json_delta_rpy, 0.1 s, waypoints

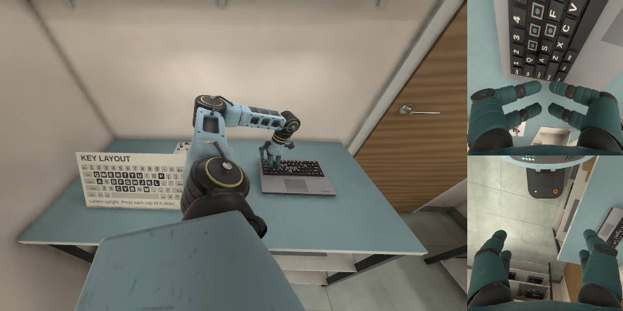R 285 -6 1236, 0 0 -100, 0 100 0, 112, tips 19 -66 131, 19 66 131, -19 66 131, -19 -66 131. L 326 547 857, -27 1 -96, -2 -100 0, 9, tips 19 12 109, 19 -12 109, -19 -12 109, -19 12 109. Base. Head 77 42. Camera 71 84 1375, 16 72 -68, 98 -22 0

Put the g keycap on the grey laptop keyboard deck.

{"right": {"position": {"x": -0.1, "y": -0.8, "z": -0.7}, "rotation": {"roll": 0.1, "pitch": -0.1, "yaw": 0.0}}, "left": {"position": {"x": -124.7, "y": 38.2, "z": 0.0}, "rotation": {"roll": -0.6, "pitch": 0.3, "yaw": 14.3}, "thumb": {"thumb_x": 0.0, "thumb_y": 0.1, "thumb_z": -0.1}, "index": {"index_x": 0.0, "index_y": 0.3, "index_z": 0.0}, "middle": {"middle_x": 0.0, "middle_y": 0.2, "middle_z": -0.5}, "ring": {"ring_x": 0.0, "ring_y": 0.1, "ring_z": -0.1}}, "base": {"forward": 0.4, "left": 0.3, "turn_left": 0.0}, "head": {"pan": -1.0, "tilt": -0.2}}
